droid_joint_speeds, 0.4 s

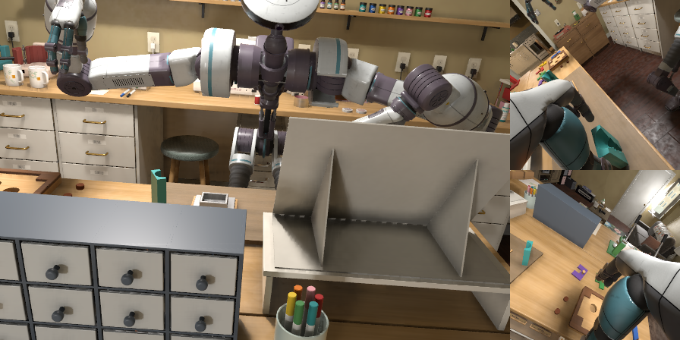R joints 31 77 56 123 89 -106 23, 478 -532 327, 0 0 -100, 100 0 0, 119, tips 21 -13 152, 30 130 154, 6 130 155. L joints 100 67 -48 119 116 -84 -46, 565 240 139, 0 0 -100, 14 99 0, 49, tips 22 -11 154, 21 -105 154, 9 -55 93. Torso joints 279. Base. Camera 1611 -31 554, -92 0 -40, -3 100 8

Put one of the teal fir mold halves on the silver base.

[0.00, 0.00, 0.00, 0.00, 0.00, 0.00, 0.00, 0.00, 0.000, 0.000, 0.000, 0.000, 0.000, 0.000, 0.000, 0.000, 0.000, -0.10, 0.02, -0.02, 0.02, -0.07, 0.07, -0.06, 0.62, 0.001, -0.008, 0.000, 0.002, 0.011, -0.001, 0.000, -0.001, -0.002, 0.000, 0.000, 0.000, 0.000]
